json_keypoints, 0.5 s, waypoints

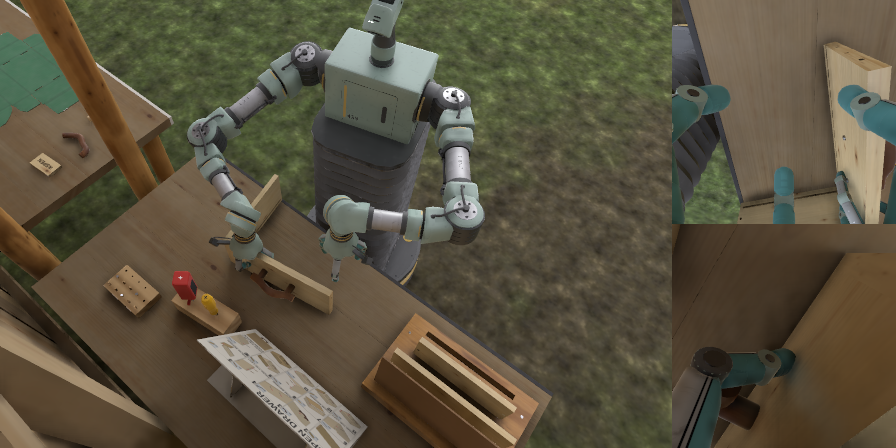R 563 -180 832, 13 -1 -99, -99 10 -13, 59, tips 0 2 137, 46 31 146, -47 31 144. L 489 87 945, 2 1 -100, 98 21 2, 89, tips 0 52 146, 45 -26 146, -46 -26 147. Base. Camera 1054 302 2141, -48 -20 -86, -41 91 2
{"right": {"points": [547.6, -178.0, 950.6, 601.9, -183.6, 836.7, 523.6, -175.9, 826.6], "thumb": [0.0, 1.6, 136.6], "index": [45.6, 31.2, 145.7], "middle": [-46.7, 31.3, 144.2]}, "left": {"points": [486.5, 86.4, 1065.1, 542.2, 98.3, 946.2, 435.7, 75.9, 943.9], "thumb": [0.0, 52.5, 146.3], "index": [45.2, -26.3, 146.2], "middle": [-45.5, -26.3, 146.6]}, "base": [0.0, 0.0, 0.000]}

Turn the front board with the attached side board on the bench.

{"right": {"points": [554.2, -238.7, 953.4, 601.3, -261.0, 838.6, 531.0, -228.7, 829.8], "thumb": [0.0, 28.4, 105.2], "index": [42.4, 2.8, 143.7], "middle": [-39.7, 1.2, 141.6]}, "left": {"points": [486.8, 86.4, 1065.6, 541.9, 98.3, 946.4, 434.8, 75.6, 944.9], "thumb": [0.0, 52.7, 146.3], "index": [45.6, -26.4, 146.2], "middle": [-45.6, -26.2, 146.5]}, "base": [-0.4, 0.3, 0.000]}
